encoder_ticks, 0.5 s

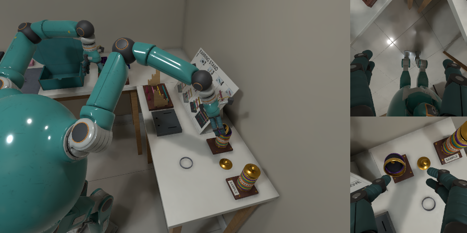R joints 154 19 107 109 71 55 -118, 430 -579 176, 17 -42 -89, -92 -39 1, 67, tips 0 -43 146, 12 42 146, -12 41 146. L joints 135 59 -71 107 -66 99 -9, 439 80 190, 0 0 -100, 0 -100 0, 126, tips 0 75 145, 12 -74 147, -12 -74 147. Torso joints 341. Base. Camera -178 -639 758, 67 29 -69, 45 -89 6
3801,2269,3265,3284,2860,2675,708,67,0,-43,146,12,42,146,-12,41,146,3586,2725,1236,3268,1302,3173,1944,126,0,75,145,12,-74,147,-12,-74,147,341,0,0,2048

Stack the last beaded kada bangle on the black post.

3749,2169,3321,3428,3215,2561,408,68,0,-43,146,12,42,146,-12,42,146,3588,2725,1237,3268,1303,3174,1944,126,0,75,145,12,-74,147,-12,-74,147,340,0,0,2048
